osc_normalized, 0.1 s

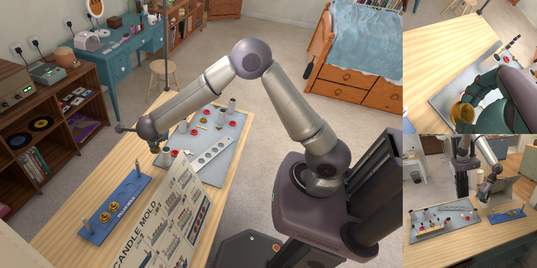R 621 -9 192, 0 0 -100, 32 -95 0, 26, tips 15 26 124, 24 65 125, 7 68 125, -10 43 56, -22 42 51. Base. Camera 279 539 891, 20 -69 -70, -93 -35 8

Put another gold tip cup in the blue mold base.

[0.061, 0.133, -0.039, -0.002, 0.003, 0.025, 0.77, 0.000, 0.000, 0.000, 0.000, 0.000, 0.000, 0.000, 0.000, 0.000, 0.000, 0.000, 0.000, 0.000, 0.000, 0.000, 0.000, 0.000, 0.000]
